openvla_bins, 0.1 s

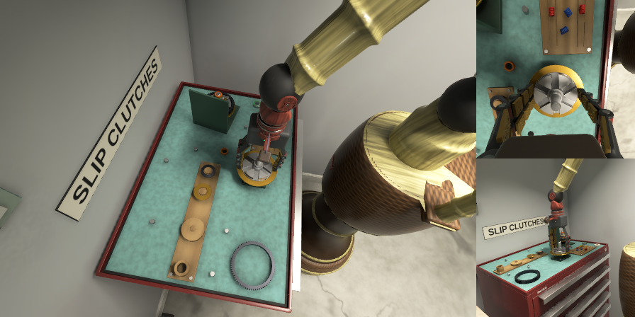R 57 14 638, -7 51 86, 98 18 -2, 88. Camera 609, 8 -51 -85

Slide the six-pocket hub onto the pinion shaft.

128 128 128 128 128 128 187
